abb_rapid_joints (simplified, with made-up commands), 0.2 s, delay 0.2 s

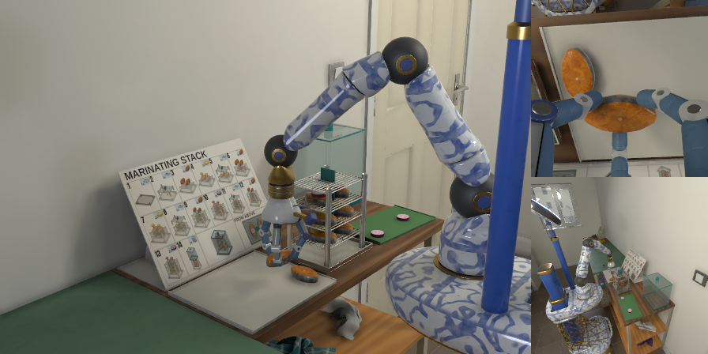R joints -41 25 -7 110 4 46 -24, 407 251 81, 0 0 -100, 55 84 0, 45, tips 0 -29 146, 26 14 146, -29 17 147. Torso joints 502. Base. Camera -463 1278 704, 63 -71 -30, -75 -66 -1
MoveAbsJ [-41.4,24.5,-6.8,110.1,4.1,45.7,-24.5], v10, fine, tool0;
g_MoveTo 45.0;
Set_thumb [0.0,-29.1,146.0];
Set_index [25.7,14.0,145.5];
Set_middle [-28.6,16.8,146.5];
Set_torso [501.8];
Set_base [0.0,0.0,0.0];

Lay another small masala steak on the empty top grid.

MoveAbsJ [-41.6,16.6,-11.3,108.7,3.8,55.5,-11.4], v200, fine, tool0;
g_MoveTo 30.2;
Set_thumb [0.0,-24.2,144.6];
Set_index [19.3,12.7,143.6];
Set_middle [-19.9,11.1,143.9];
Set_base [0.2,0.2,0.0];
